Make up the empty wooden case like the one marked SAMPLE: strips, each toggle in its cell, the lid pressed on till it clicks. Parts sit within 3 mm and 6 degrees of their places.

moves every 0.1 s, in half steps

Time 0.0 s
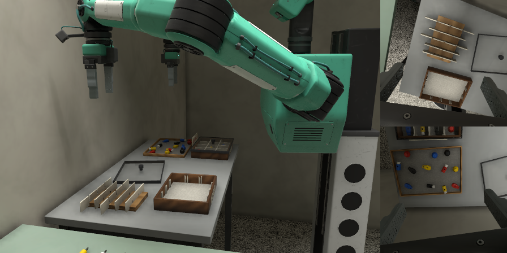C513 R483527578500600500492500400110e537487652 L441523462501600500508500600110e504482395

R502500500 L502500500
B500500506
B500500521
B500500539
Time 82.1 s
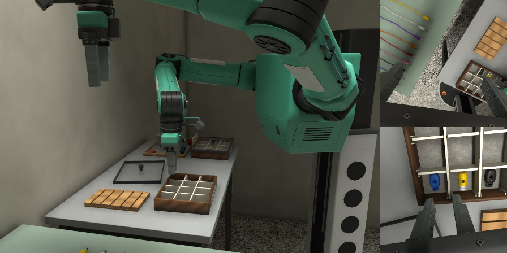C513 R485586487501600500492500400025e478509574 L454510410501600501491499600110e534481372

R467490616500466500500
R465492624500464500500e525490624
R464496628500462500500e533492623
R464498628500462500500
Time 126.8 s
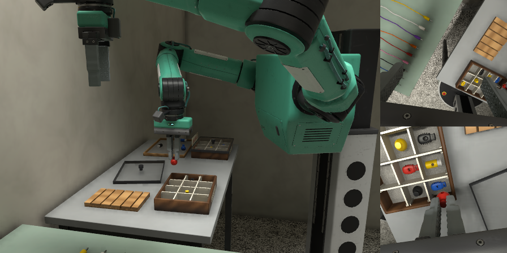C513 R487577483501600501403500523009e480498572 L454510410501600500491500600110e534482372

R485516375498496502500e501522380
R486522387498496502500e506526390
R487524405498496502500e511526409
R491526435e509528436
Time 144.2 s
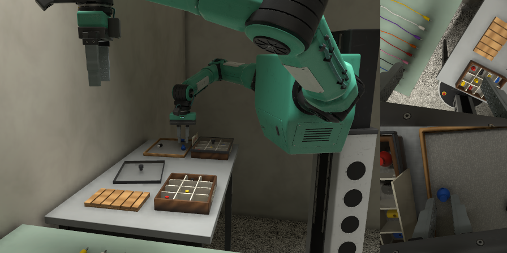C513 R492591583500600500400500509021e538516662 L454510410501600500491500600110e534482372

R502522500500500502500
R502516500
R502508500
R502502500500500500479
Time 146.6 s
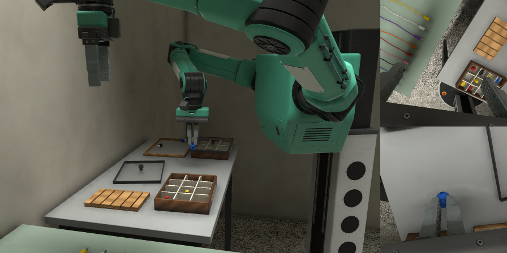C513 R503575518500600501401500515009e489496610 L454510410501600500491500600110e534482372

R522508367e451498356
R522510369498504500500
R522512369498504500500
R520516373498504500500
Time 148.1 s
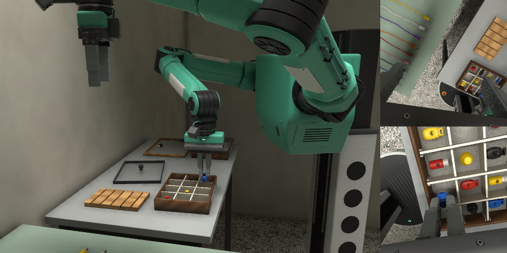C513 R510584471501600500402501520009e480503555 L454510410501600501491500600110e534482372

hold
hold
hold
R502508502500502502500
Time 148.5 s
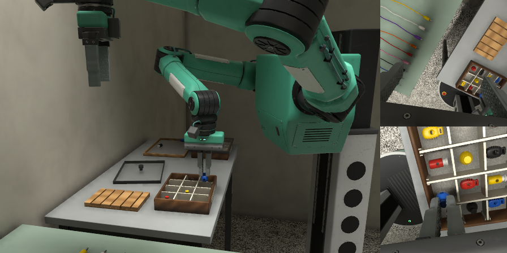C513 R510584472501600500402501520009e480503556 L454510410501600501491500600110e534482372

R502518502500506502500
R502528502
R502534502
R502534502
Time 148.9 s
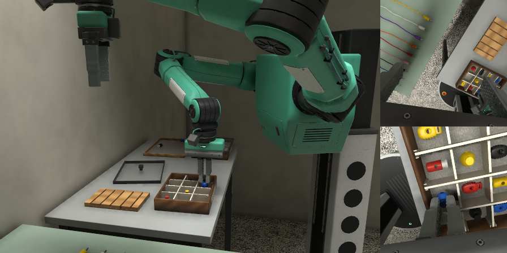C513 R511591472500600500402500522009e480505554 L454510410501600501491500600110e534482372

R500528502
R502518502
R502510502
hold
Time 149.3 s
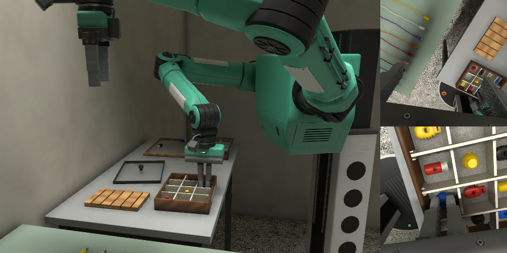C513 R511594472500600500402500522009e480508554 L454510410501600501491500600110e534482372

R500502502500500500510
R500500500500500500505
R502500500
hold
R502500502
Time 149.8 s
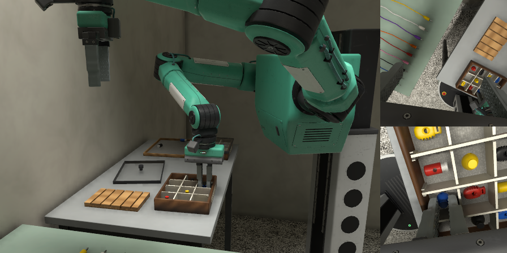C513 R510594472500600500402500522014e479508554 L454510410501600501491500600110e534482372

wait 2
R502492502
R502484502
R502478502
R500474504
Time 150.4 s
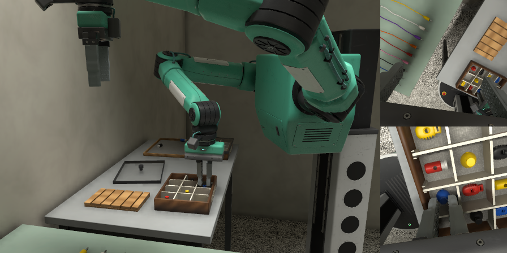C513 R510591472500600500402500522014e480506554 L454510410501600501491500600110e534482372

R494474522
R486478547500502500511
R474484578
R466488600500504500500
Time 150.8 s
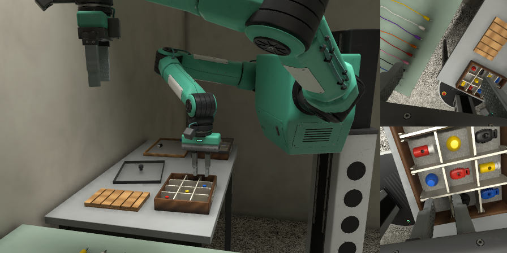C513 R507587481500600500403500523025e479503565 L454510410501600501491499600110e534482372

R461490615500506500500e507482623
R459492623500506500500e516484634
R456494627e526492640
R456498629500504498500e536502637
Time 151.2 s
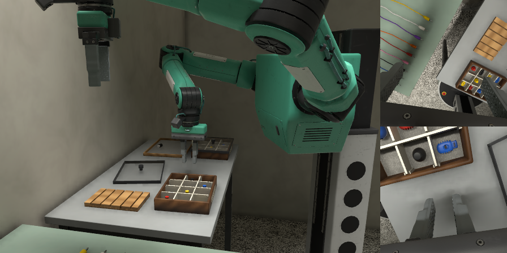C513 R498585506500600499404500526025e482501593 L454510410501600501491500600110e534482372

R456498627502506500500e546498636
R456498627502506500500e556502631
R458498627502504500500e565508625
R456500627502504500500e571510620
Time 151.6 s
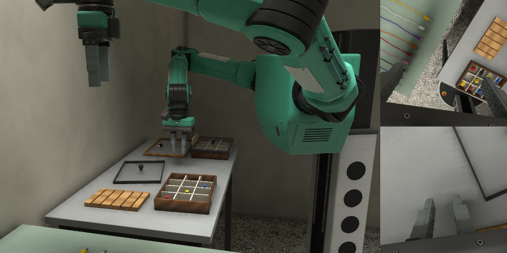C513 R488585533500600499405501530025e494501622 L454510410501600500491500600110e534482372

R456502627502506500500e576516610
R456504627500506500500e581516598
R456504627500506500500e584516588
R456504627e582520578
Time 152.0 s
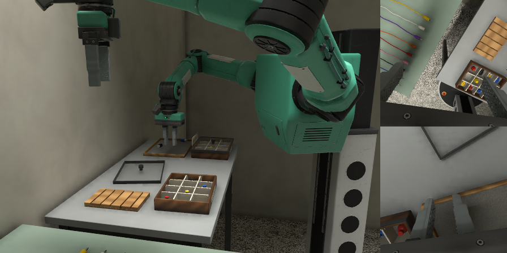C513 R479585560500600499406501534025e511505643 L454510410501600500491500600110e534482372

R458508627502504500500e577524566
R459510623502506502500e570524553
R462512611502506502500e561518543
R467514596e548514532
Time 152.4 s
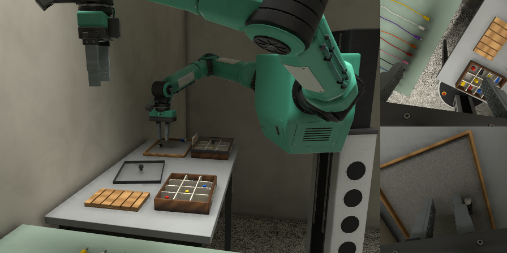C513 R470587585500600499407500537025e527510656 L454510410501600500491500600110e534482372

R477516570502502502500
R484516547
R492510523
hold
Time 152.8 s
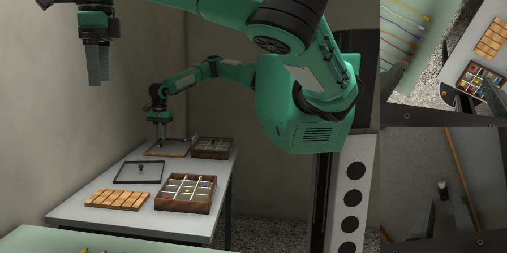C513 R466590596499600499408499538025e532512659 L454510410501600500491500600110e534482372

hold
hold
hold
hold
R502500496
